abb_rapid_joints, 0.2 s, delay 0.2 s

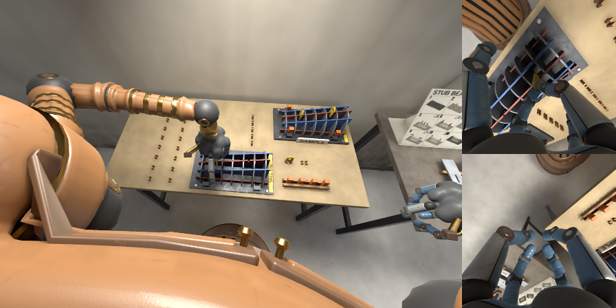R joints 106 84 -101 134 78 -86 15, 378 -517 247, 0 0 -100, 97 23 0, 28, tips 0 -24 179, 24 0 179, 0 24 179, -24 0 179. L joints 61 76 -115 135 62 -81 1, 440 193 138, 0 -4 -100, -21 98 -4, 0, tips 0 7 178, 115 0 177, 0 -10 179, -115 0 177. Torso joints 482. Base. Head 17 62. Camera 96 17 867, 45 14 -88, 29 -96 0
T_ROB_R: MoveAbsJ [106.3,84.3,-101.0,134.1,78.3,-85.9,15.2], vmax, fine, tool0;
T_ROB_R: g_MoveTo 28.4;
T_ROB_R: Set_thumb [0.0,-24.3,178.5];
T_ROB_R: Set_index [23.7,-0.3,178.6];
T_ROB_R: Set_middle [-0.2,23.7,178.8];
T_ROB_R: Set_ring [-24.0,-0.2,178.9];
T_ROB_L: MoveAbsJ [60.8,75.7,-115.3,134.5,62.4,-80.6,0.6], vmax, fine, tool0;
T_ROB_L: g_MoveTo 0.0;
T_ROB_L: Set_thumb [0.0,7.5,177.9];
T_ROB_L: Set_index [115.2,-0.1,176.8];
T_ROB_L: Set_middle [-0.2,-9.9,178.6];
T_ROB_L: Set_ring [-115.4,-0.1,177.2];
Set_torso [481.5];
Set_base [0.0,0.0,0.0];
Set_head [17.0,61.6];

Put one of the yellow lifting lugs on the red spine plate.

T_ROB_R: g_MoveTo 28.9;
T_ROB_R: Set_thumb [0.0,-24.6,178.3];
T_ROB_R: Set_index [24.1,-0.3,178.8];
T_ROB_R: Set_middle [-0.2,24.1,179.0];
T_ROB_R: Set_ring [-24.4,-0.2,179.1];
T_ROB_L: MoveAbsJ [61.0,75.3,-116.2,134.2,61.3,-80.2,0.5], vmax, fine, tool0;
T_ROB_L: Set_thumb [0.0,-20.3,157.0];
T_ROB_L: Set_middle [0.3,30.6,144.1];
T_ROB_L: Set_ring [-116.1,-0.1,176.5];
